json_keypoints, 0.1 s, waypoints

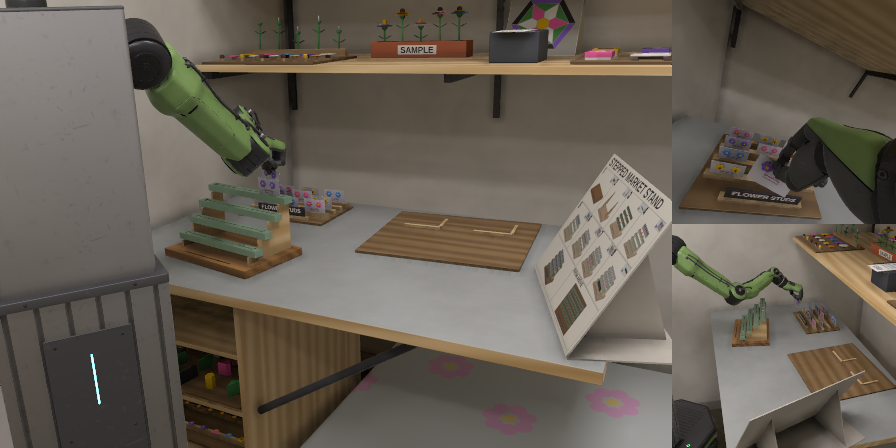R 565 -590 147, 26 -12 -96, 28 -94 19, 0, tips 21 47 121, 22 58 126, 5 34 78, -9 33 67. Base. Camera -1162 57 559, 86 -42 -30, -45 -89 -3
{"arm": {"points": [533.3, -575.7, 262.1, 561.8, -580.4, 145.2, 567.4, -599.2, 149.0], "thumb": [21.4, 46.8, 121.4], "index": [21.6, 57.8, 125.6], "middle": [5.4, 33.7, 78.5], "ring": [-8.8, 32.9, 66.9]}, "base": [0.0, 0.0, 0.000]}

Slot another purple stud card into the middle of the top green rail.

{"arm": {"points": [512.2, -555.3, 274.4, 539.1, -560.4, 157.2, 543.6, -579.5, 160.8], "thumb": [22.4, 53.4, 118.4], "index": [21.0, 51.2, 123.3], "middle": [5.4, 33.4, 79.2], "ring": [-8.8, 32.8, 66.9]}, "base": [0.2, 0.0, 0.000]}
